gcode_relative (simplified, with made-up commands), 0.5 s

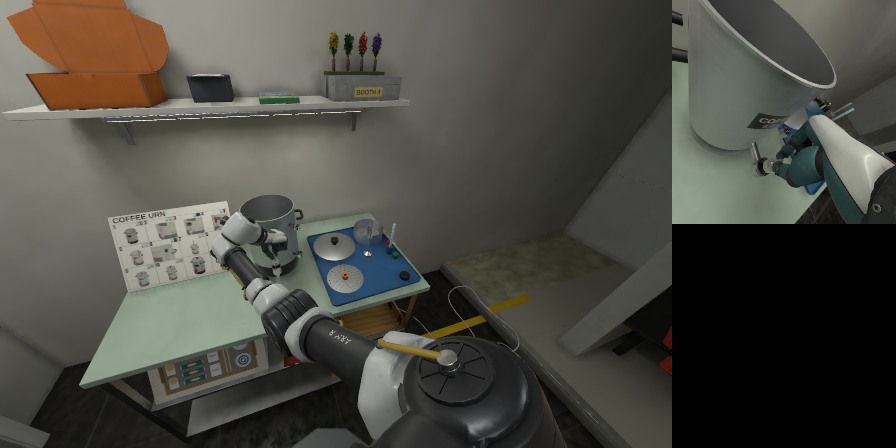R 632 -347 187, 1 -2 -100, 22 -98 2, 0, tips 15 35 125, 17 52 126, 6 44 67, -10 42 60, -22 40 54. Base. Head -46 35. Camera 63 -66 747, 56 -59 -58, -72 -69 1

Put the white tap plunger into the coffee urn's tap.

G91 G1 X0.0 Y-0.5 Z0.1 A0.3 B0.2 C-0.5 S0.0
